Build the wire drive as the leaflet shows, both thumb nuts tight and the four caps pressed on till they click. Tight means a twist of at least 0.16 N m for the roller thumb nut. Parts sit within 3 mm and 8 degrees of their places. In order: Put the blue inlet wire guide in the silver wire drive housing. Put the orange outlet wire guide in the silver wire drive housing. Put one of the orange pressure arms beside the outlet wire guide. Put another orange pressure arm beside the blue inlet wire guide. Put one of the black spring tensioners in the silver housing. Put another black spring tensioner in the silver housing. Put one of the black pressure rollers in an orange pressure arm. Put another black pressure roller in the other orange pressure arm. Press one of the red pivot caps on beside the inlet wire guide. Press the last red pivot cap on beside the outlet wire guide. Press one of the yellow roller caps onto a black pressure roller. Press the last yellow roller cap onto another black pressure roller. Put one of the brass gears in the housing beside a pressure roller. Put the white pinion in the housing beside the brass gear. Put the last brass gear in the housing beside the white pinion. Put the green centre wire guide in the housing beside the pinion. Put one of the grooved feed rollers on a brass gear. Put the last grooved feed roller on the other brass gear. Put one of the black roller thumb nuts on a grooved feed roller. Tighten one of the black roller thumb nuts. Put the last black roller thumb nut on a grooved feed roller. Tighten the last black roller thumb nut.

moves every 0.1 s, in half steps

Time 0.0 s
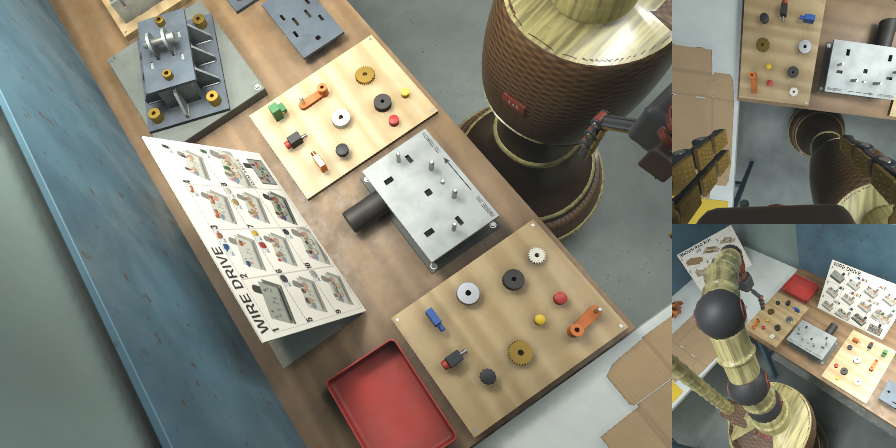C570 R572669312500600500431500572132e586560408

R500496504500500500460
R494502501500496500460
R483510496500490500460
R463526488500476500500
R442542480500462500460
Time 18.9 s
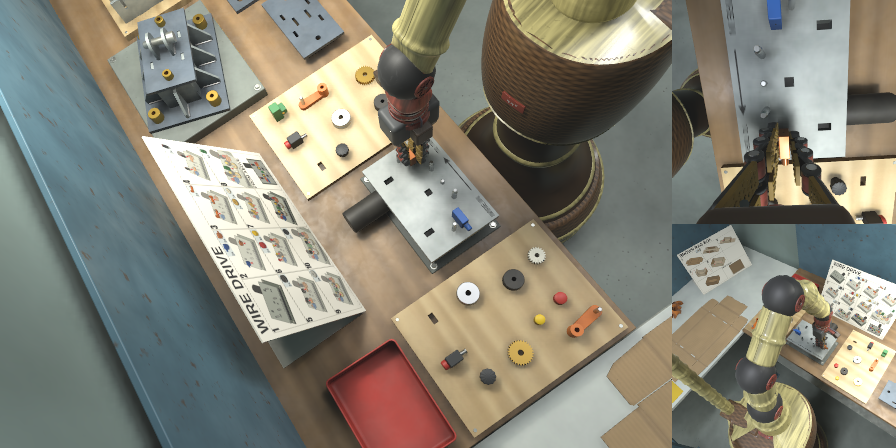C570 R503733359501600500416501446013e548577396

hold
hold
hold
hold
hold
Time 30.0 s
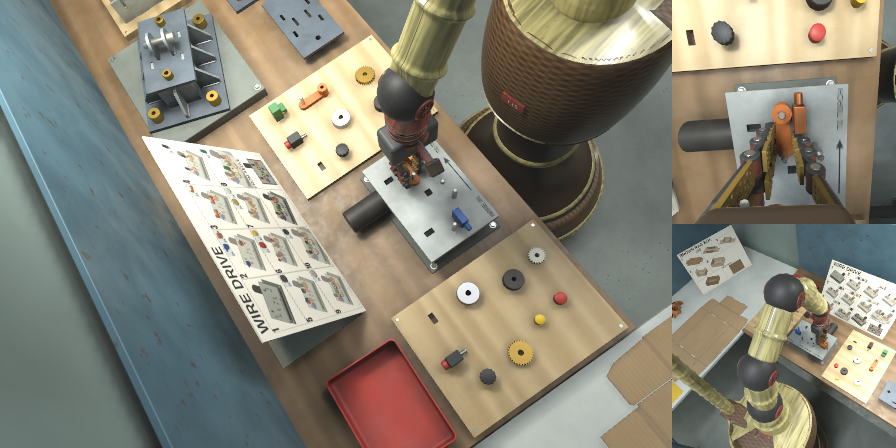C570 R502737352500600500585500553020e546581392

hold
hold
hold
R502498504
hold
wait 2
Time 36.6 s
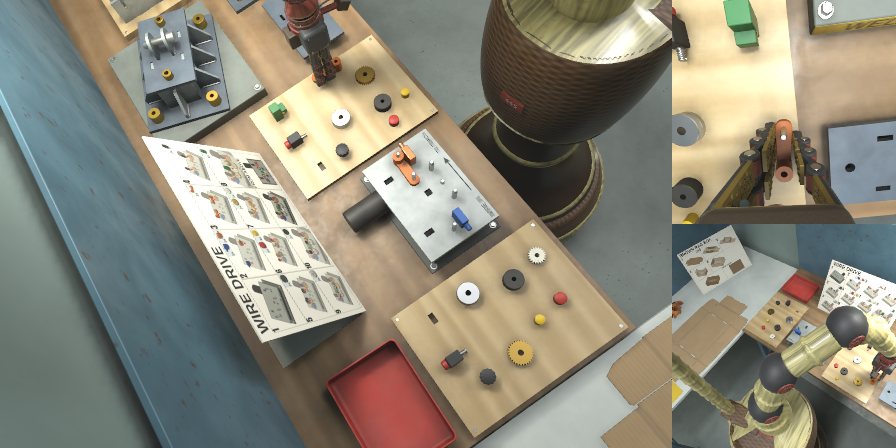C570 R456748420500600500451500587020e516593424

hold
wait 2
R504482500
R506464497500502500500
R511436485500506500500
R523420470500514500500
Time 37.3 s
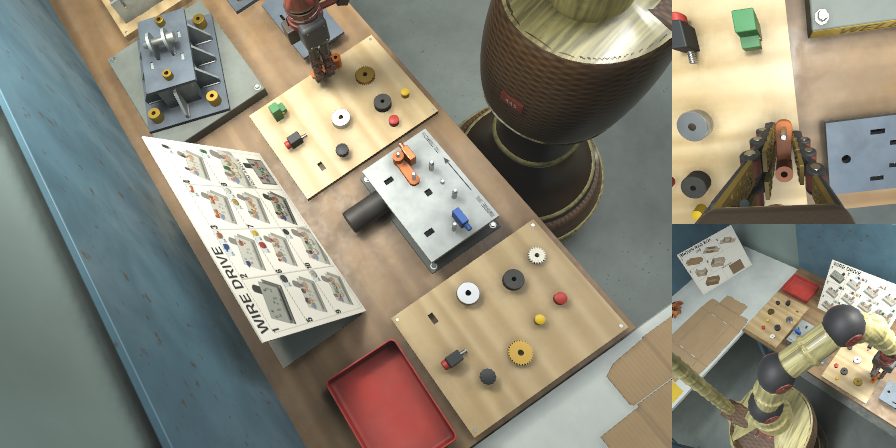C570 R457742419500600500452500588020e520589424

R537422446500524500500
R551442429500534500500
R556464418500538498500
R558476414498540498500
R560482414498540498500
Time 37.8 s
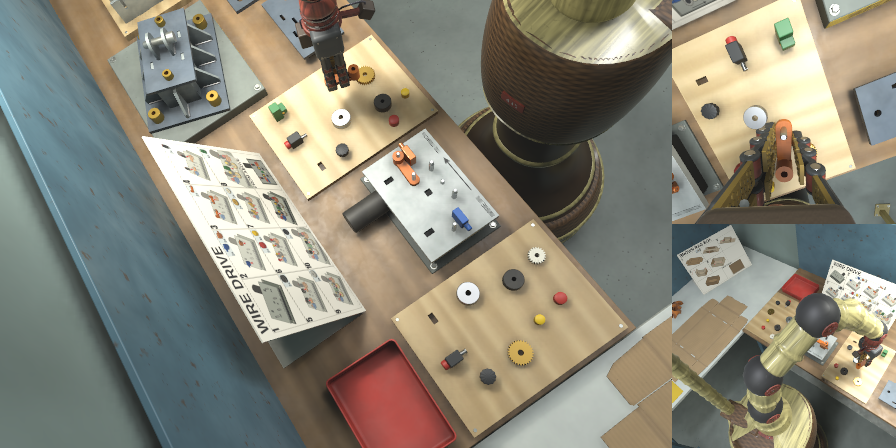C570 R468728401500600501479499598020e534579417

R560484416498540500500
R562484415498540498500
R560484416498540498500
R560482414498540498500
R560484414498540498500
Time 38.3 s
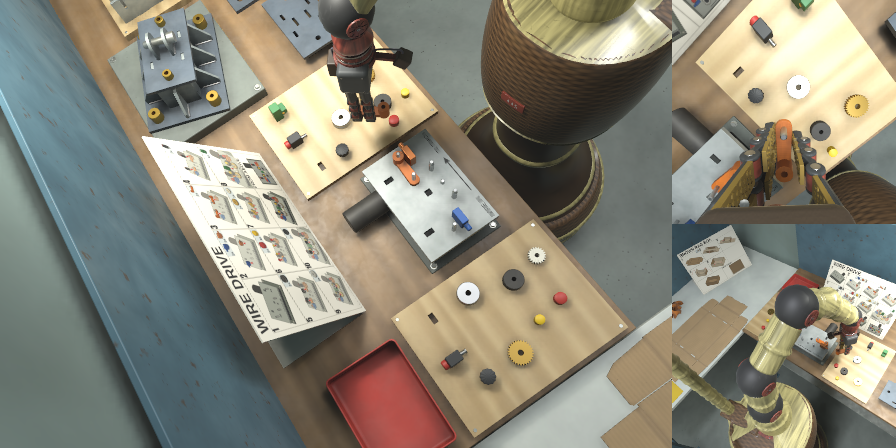C570 R483725380499600501514499599020e544575408

R560484414498540498500
R560484416498540500500
R558482416498542500500
R558484416498542498500
R558484414498540498500
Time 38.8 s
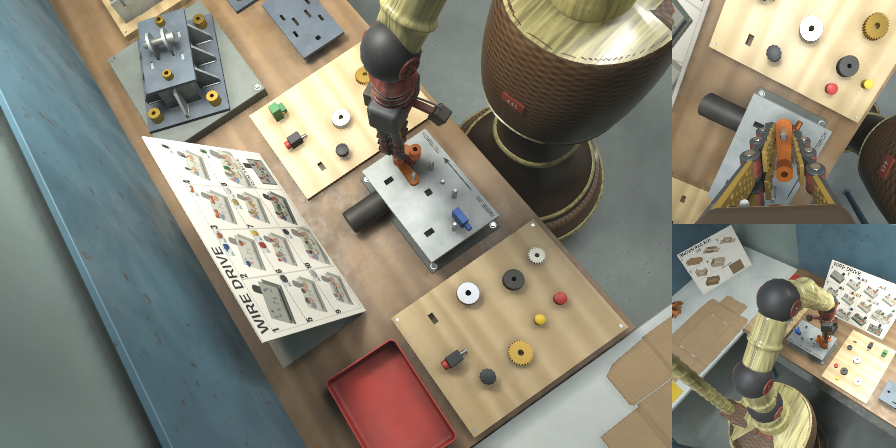C570 R498721358499600501549500587020e553573401

R558484414498540498500
R558482416498540498500
R556486418498540498500
R551506425498536498500
R544526435498530498500
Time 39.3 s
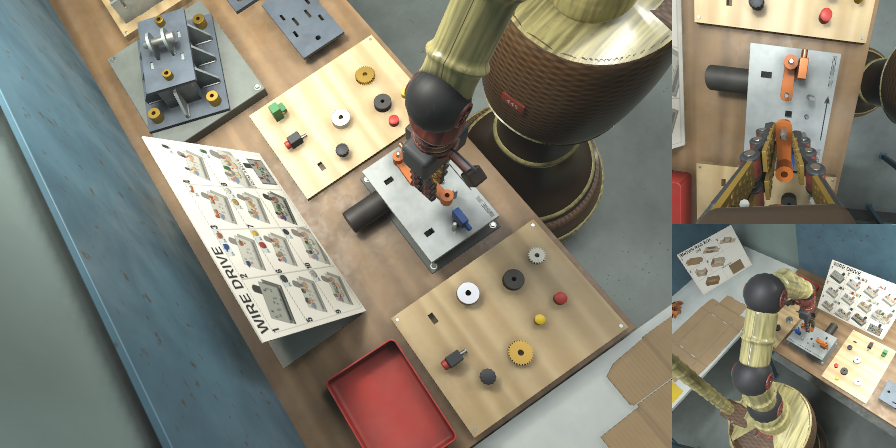C570 R513719337499600501575500566020e559574392

R526536461498520498500
R511534485
R502518500
R500506504
R500496504
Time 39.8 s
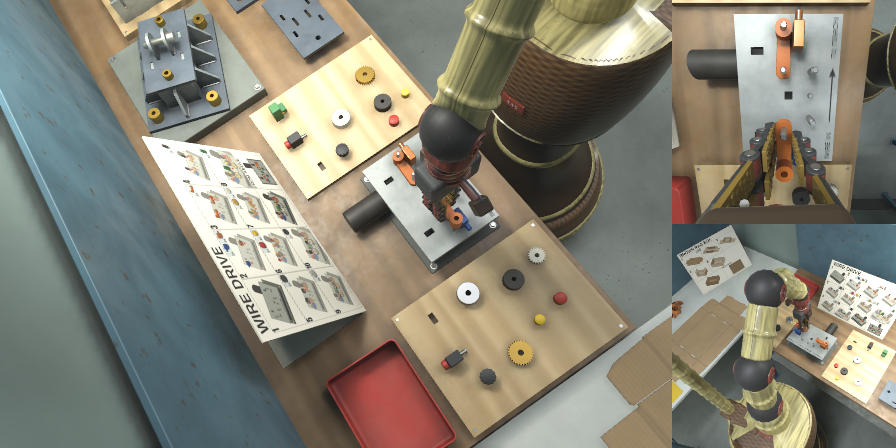C570 R516726331500600500581500559020e557577387

hold
hold
hold
R498498504
hold
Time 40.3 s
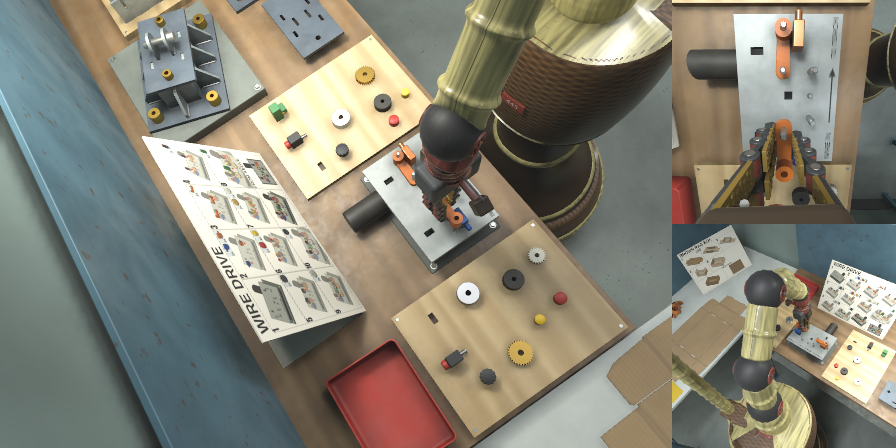C570 R516726331500600501581500559020e557577387

R498498504
hold
Re493496491
hold
R500500502
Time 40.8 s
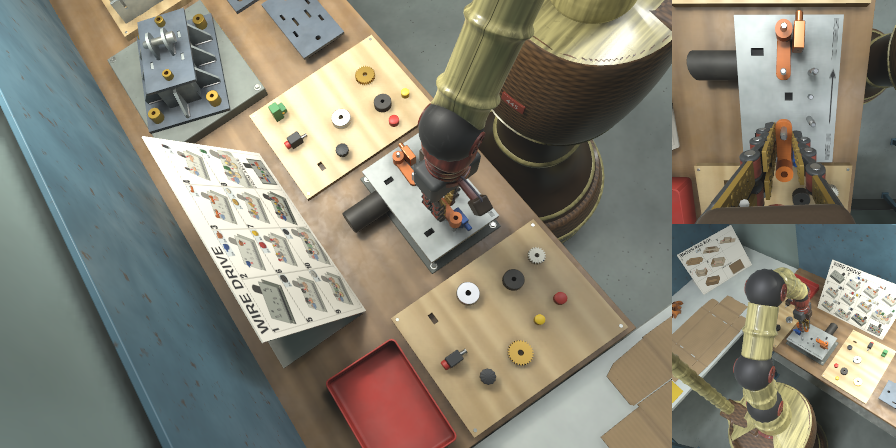C570 R516726331500600500581500559020e557577386

R500506502
R500510502
R500508502
R500506502
R500506504
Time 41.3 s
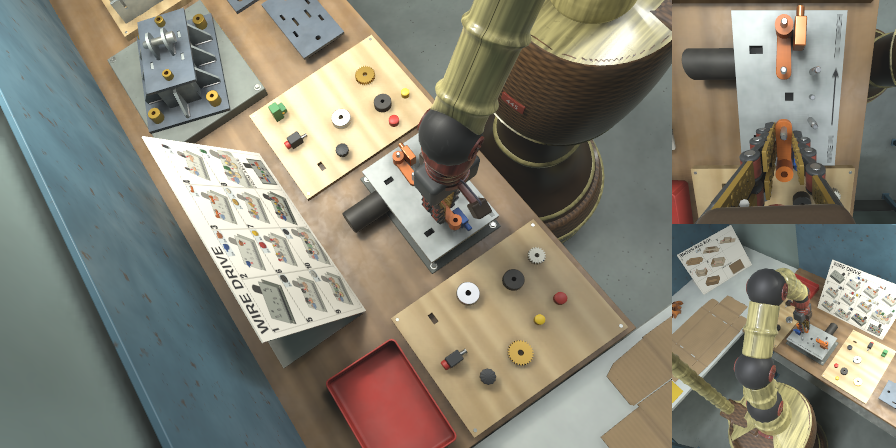C570 R516729331500600501581499559020e556578385

R500510504
R500520502
R500526502
R500528502
R500524504
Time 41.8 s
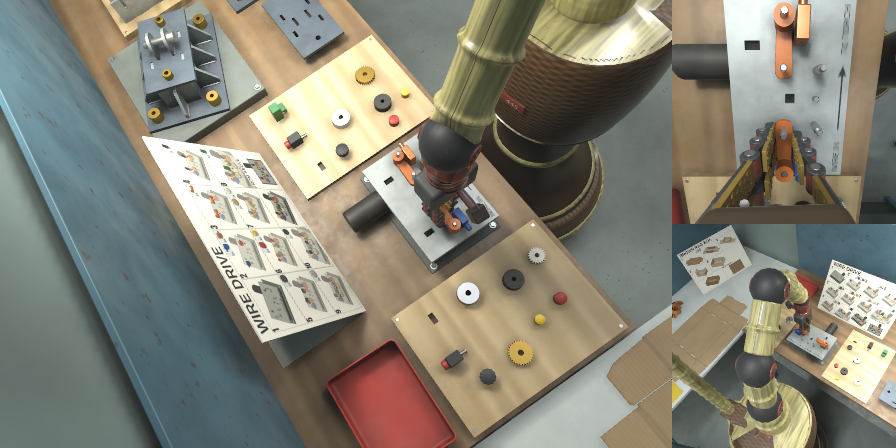C570 R516735331500600501581499559020e553581382

R500516504
R500508504
hold
hold
R500502504500502500510
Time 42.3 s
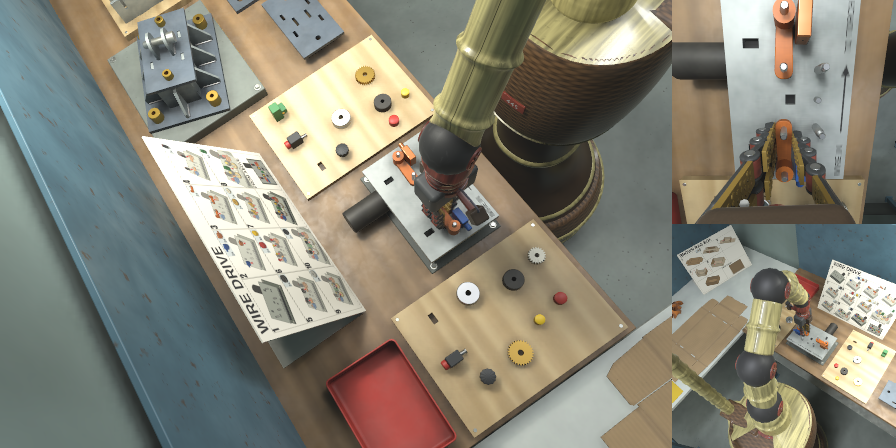C570 R516737331500600500581500559020e552582381

R500502504500502500507
hold
hold
hold
hold
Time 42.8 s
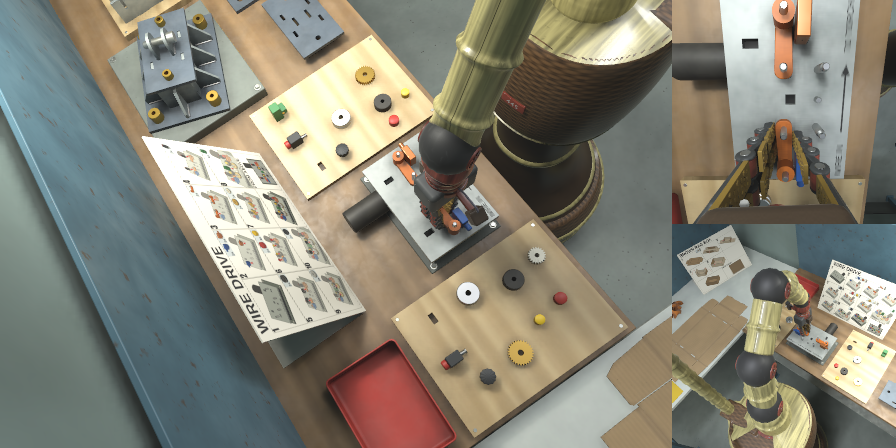C570 R516737331500600500581500558026e552583381

hold
hold
R500492504
R500478504
R500452504
R502430498498496500511
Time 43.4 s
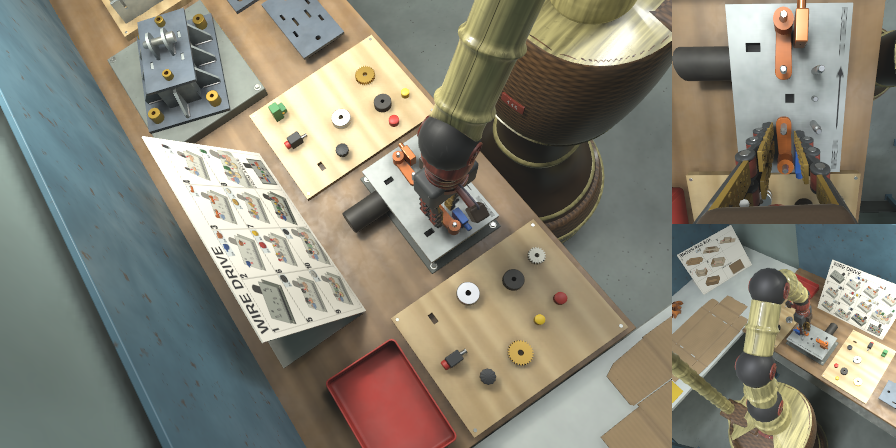C570 R516731331500600500581500558027e554580383

R503426472498478500500
R502440441500458500500
R501476411502440500500
R501506395502430500500
R503522389502426500500
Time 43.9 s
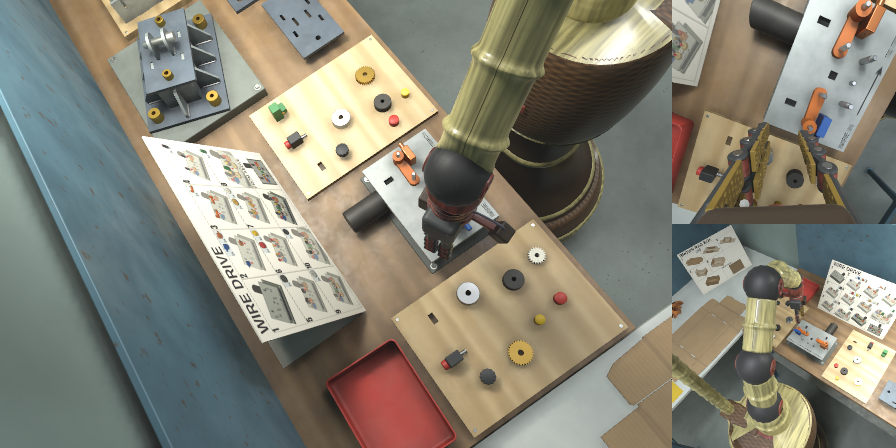C570 R516724312500600501547499588038e556580378

R503522391500424500500
R503520393498424498500
R503520395498424498500
R503520391496426500500
R503522393498426500500
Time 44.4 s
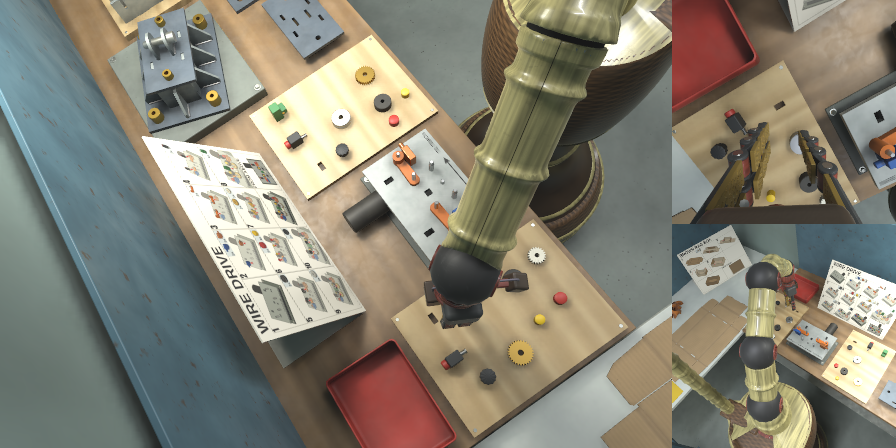C570 R517730283500600501482499598038e554594359

R502522397498430500500
R501522409498436500500
R502522438496456500500
R501518468496474500500
R499510492
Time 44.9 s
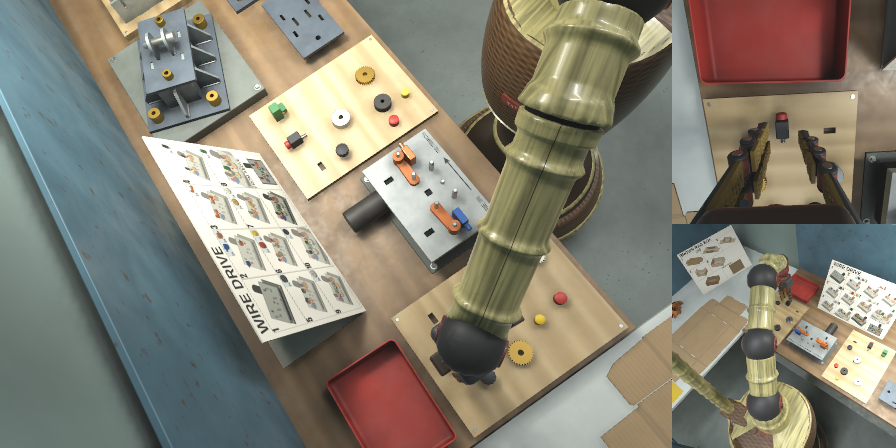C570 R518736266500600501444499583038e553607347

R500500500
hold
hold
R500508502
R500518502
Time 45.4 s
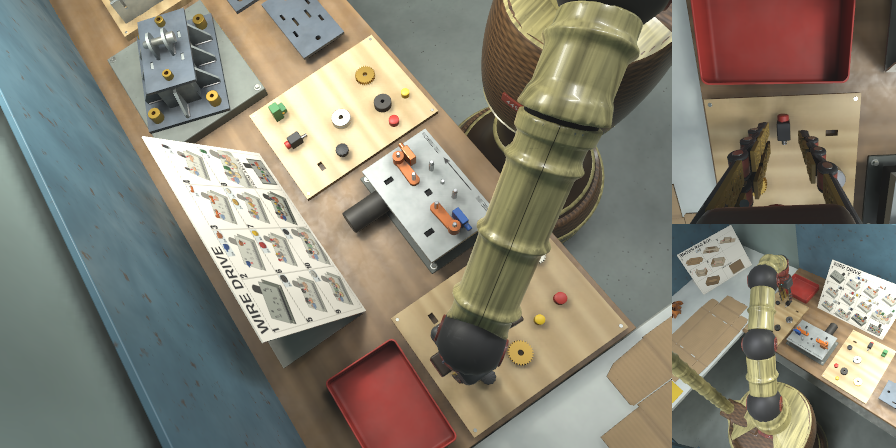C570 R518737265500600500444500583038e553608346

R500530502
R500532500
R500530502
R500520504
R500508504
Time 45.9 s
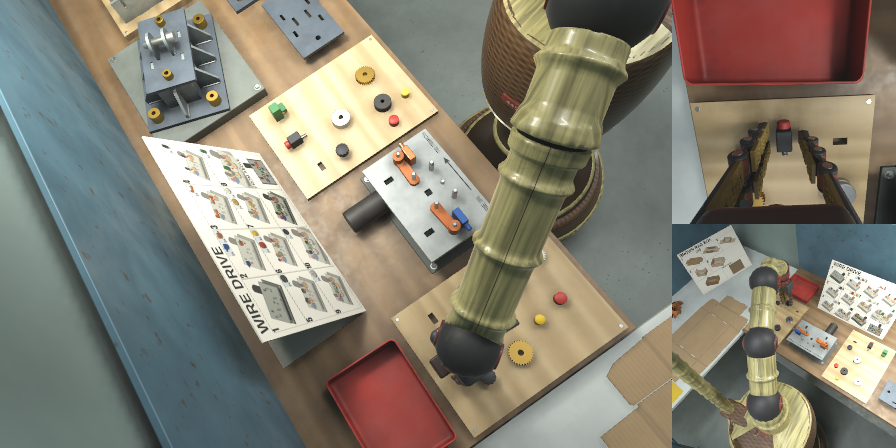C570 R518745265500600500444500583038e552612344

hold
hold
R500496502500500498472
hold
hold
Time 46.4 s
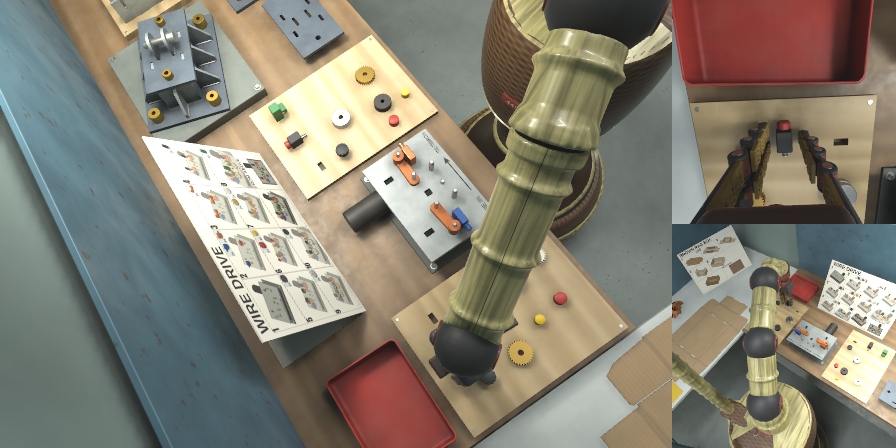C570 R518745265501600500444500583038e551613343

hold
hold
hold
hold
hold
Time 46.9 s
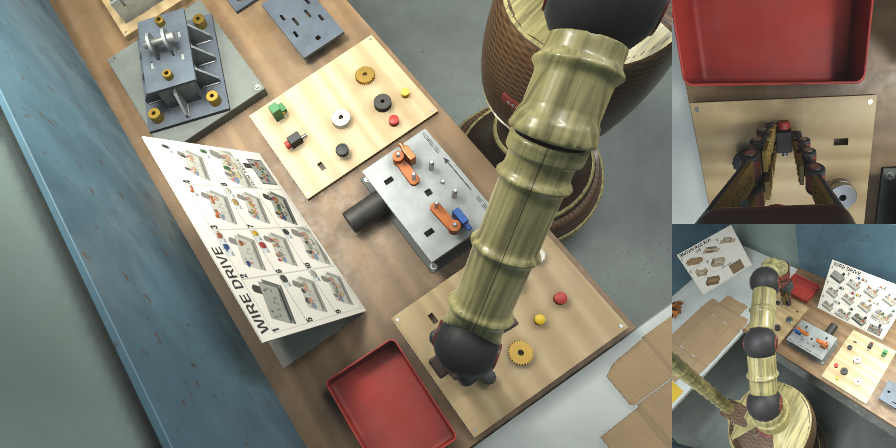C570 R518745265501600500444500583019e551613343

hold
hold
hold
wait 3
R502494504
hold
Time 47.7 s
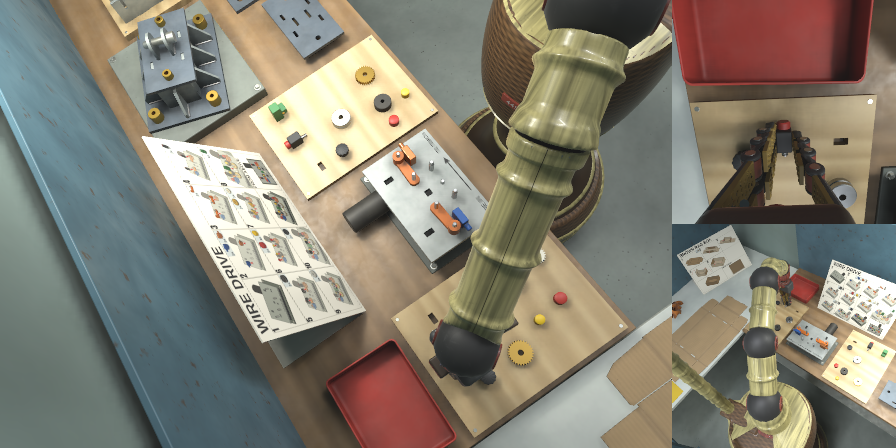C570 R518745265501600500444500583019e551613344

hold
hold
R500486504
R499476506
R499458512
R497446526
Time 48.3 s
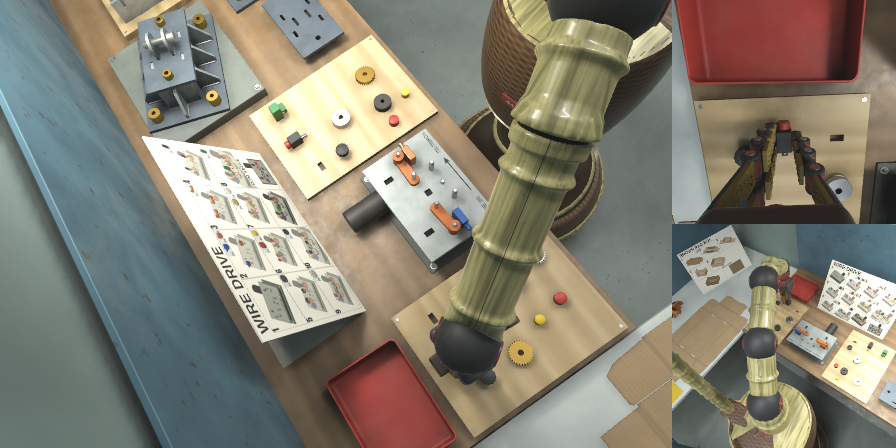C570 R518743266501600500444500583019e552610345

R493442555
R488448584
R486452600
R486452602
R486454602
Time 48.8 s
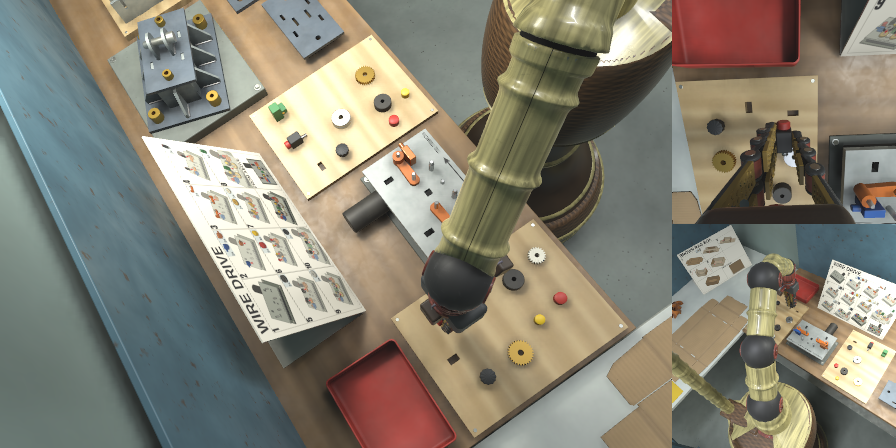C570 R515729286500600499444501583019e553594360

R488456602
R486456602
R486458604
R486470604
R486490602
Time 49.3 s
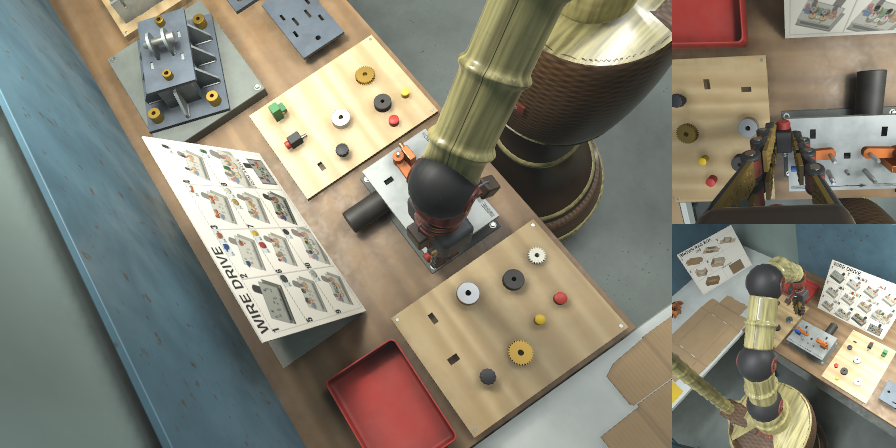C570 R512719311501600499444501583019e555580378

R488528580
R491556551
R496560524502498502500
R499538508
R500514504
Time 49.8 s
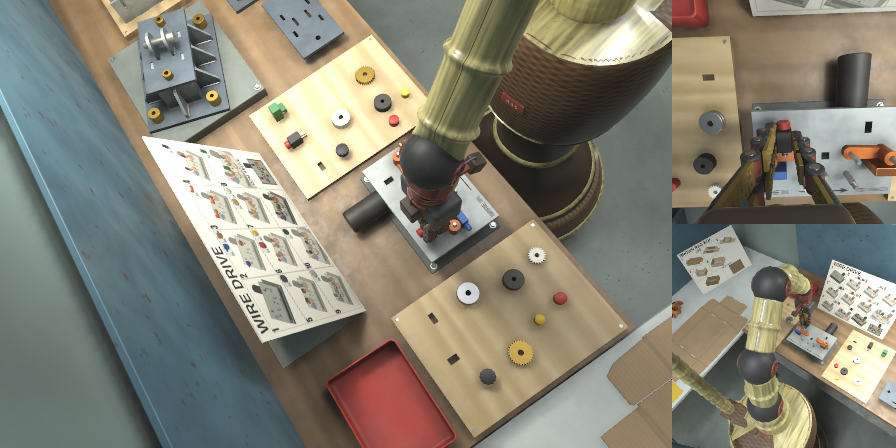C570 R510730322500600500444500583019e552582380

hold
hold
hold
R500502502
R500506502
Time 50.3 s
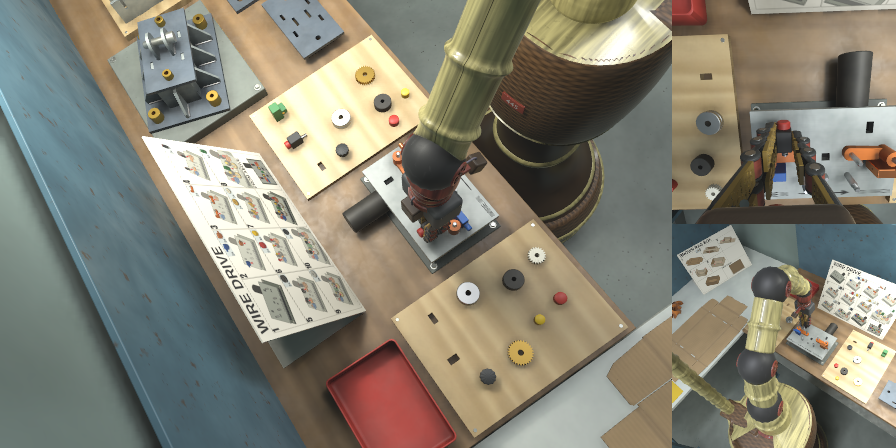C570 R510731323500600500444500583019e551583379

R500508504
R500504504
R500504504
R500506502
R500508502
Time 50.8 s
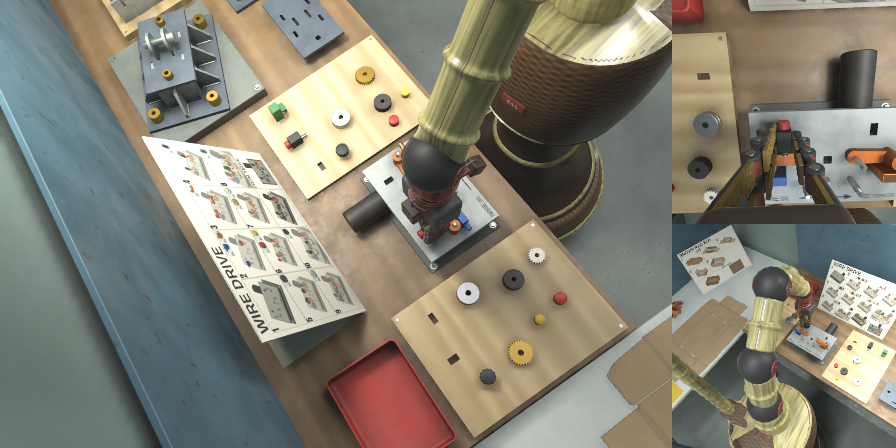C570 R510733323500600500444500583019e551584378

R500510504
R500506504
hold
hold
R500498504500500500510
R500498504500500500507
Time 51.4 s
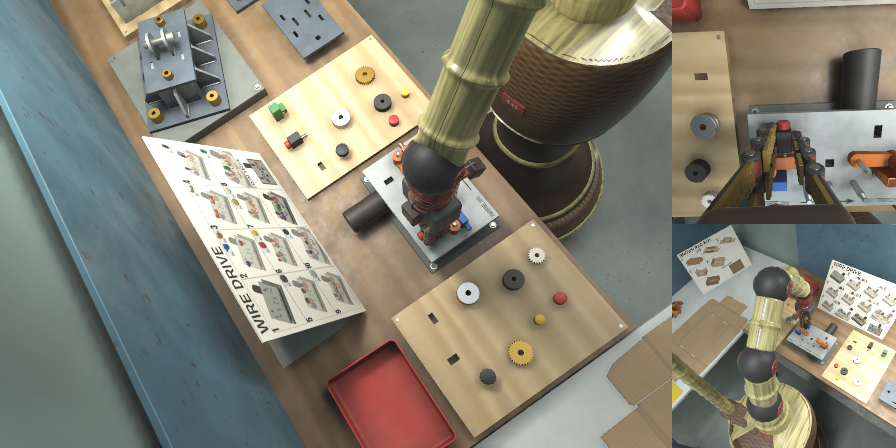C570 R510735323500600500444500583019e550585378

hold
hold
hold
hold
hold
hold
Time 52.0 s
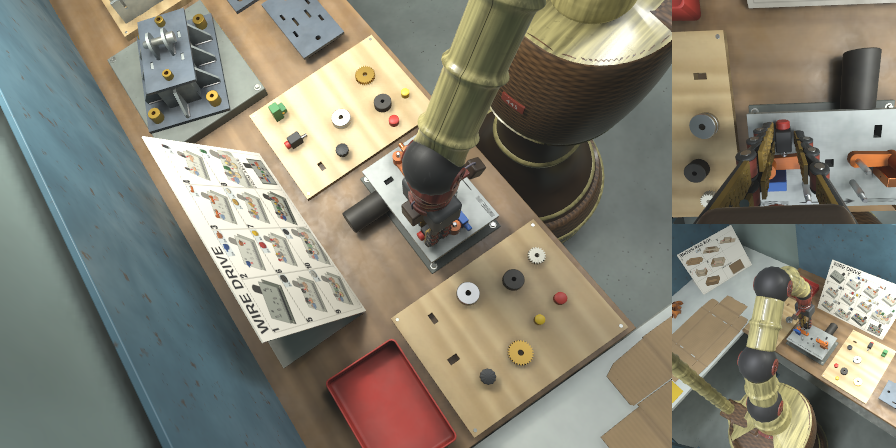C570 R510735323500600500444500583026e550585378

R500486504
R500472504500500500512
R498446504
R493428509
R471420527
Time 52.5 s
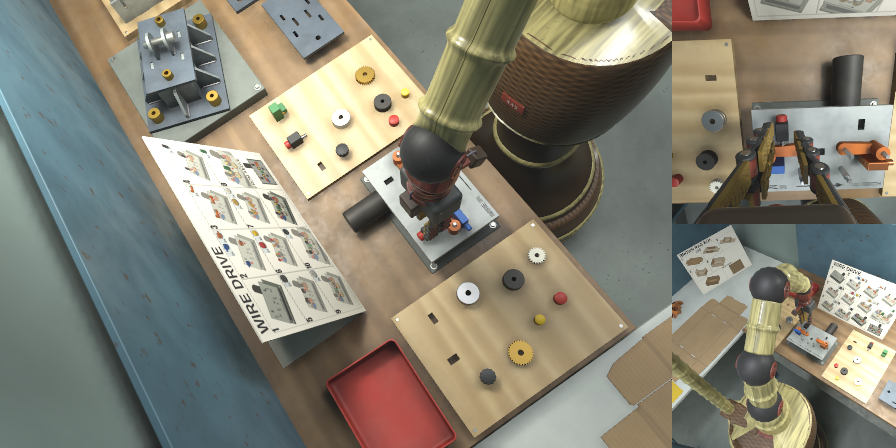C570 R509724324500600500444500583028e553580382

R448428547
R426456564
R415488573
R411510577
R411516577
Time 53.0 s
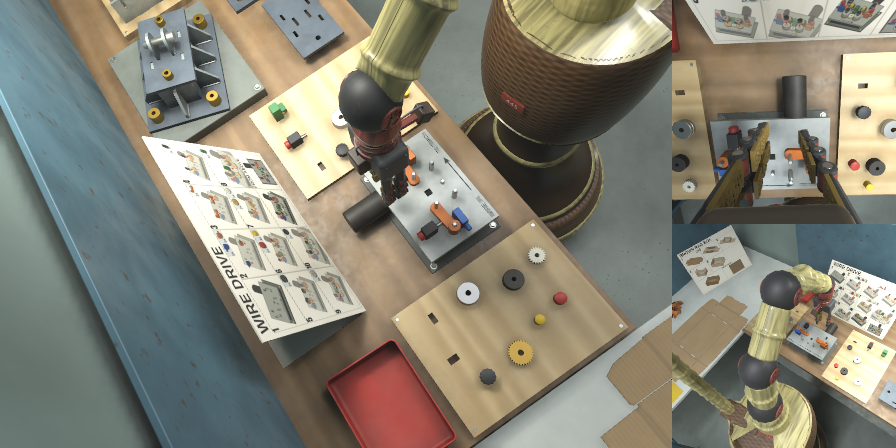C570 R489718340501600499444501583038e548577392

R411516577
R412516579500502502500
R412516579
R412518579
R409516577
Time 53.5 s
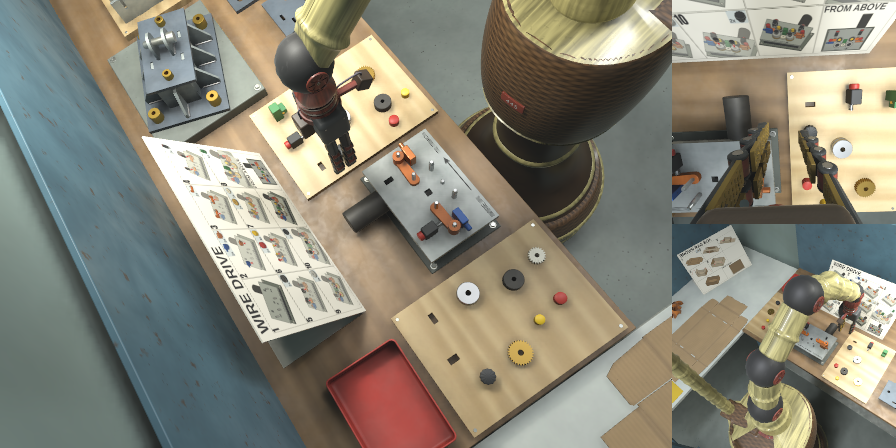C570 R469722357501600499445501583038e535582398

R411516577502500502500
R413516577
R415518575
R426534566
R441550552
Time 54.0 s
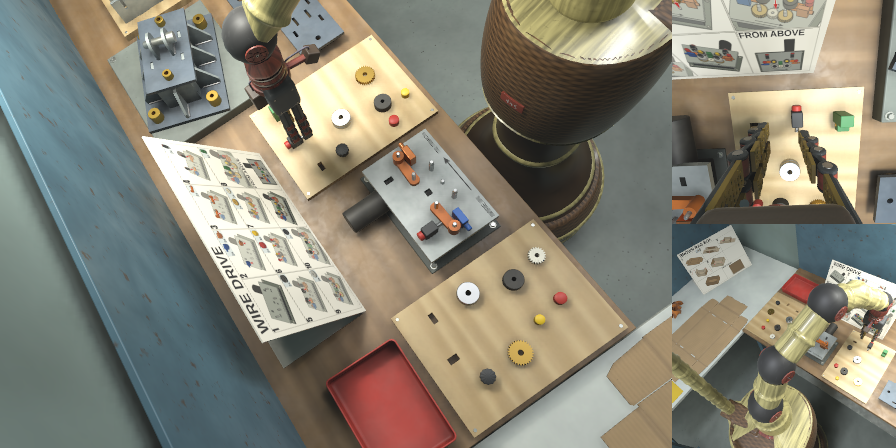C570 R446727375501600499445501583038e521589404

R467552529
R487540511
R502520502
hold
hold
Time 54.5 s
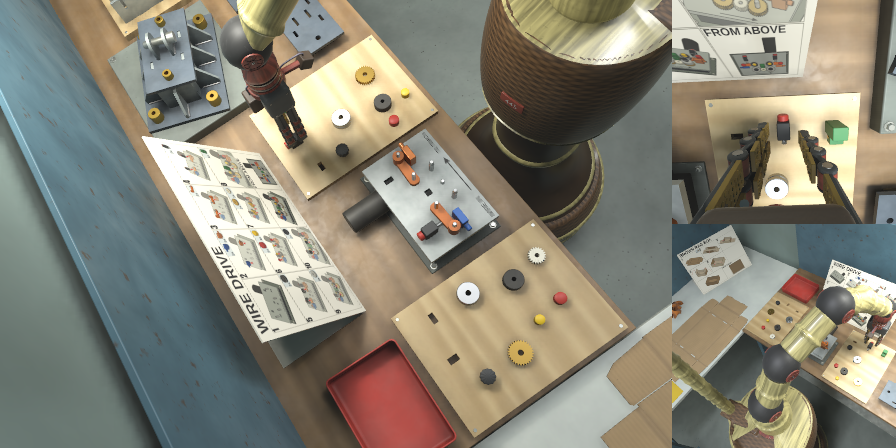C570 R442736379500600500445500583038e515595405

R502498500
hold
hold
R504498498
R506498495
